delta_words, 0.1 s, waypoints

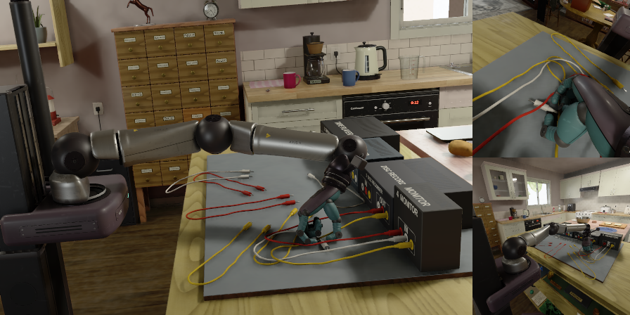R 155 537 1082, 8 92 -38, -98 0 -21, 11, tips 18 29 107, 18 65 108, 6 43 74, -10 40 66, -21 39 59. Base. Camera 547, -2 28 96, 100 8 0

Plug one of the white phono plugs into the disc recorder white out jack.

R right 1 down 2 near 11 cw 2 open 1t500500500i500500500m500500499r500500500l499500500 B500500500
